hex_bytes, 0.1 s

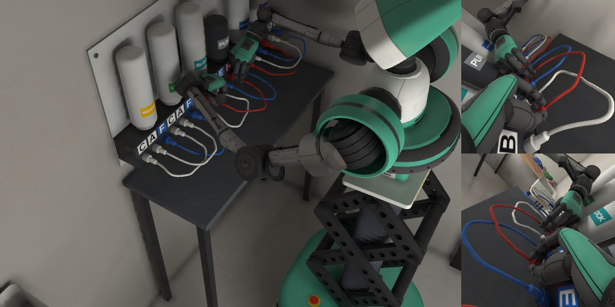R 1 1105 1397, -23 97 -10, -49 -21 -84, 6, tips 16 35 125, 24 56 126, 7 56 126, -10 42 56, -22 42 51. L -77 1106 1280, 4 97 23, -58 21 -79, 6, tips 16 -36 124, 24 -56 126, 7 -57 126, -10 -43 56, -22 -42 51. Base. Camera 1241, -2 73 68, 100 3 0

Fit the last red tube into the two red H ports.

7F1805805800800800FFF8008008008008008008008008008008008008008008007F17F9802800800800FFF800800800800800800800800800800800800800800800800800800
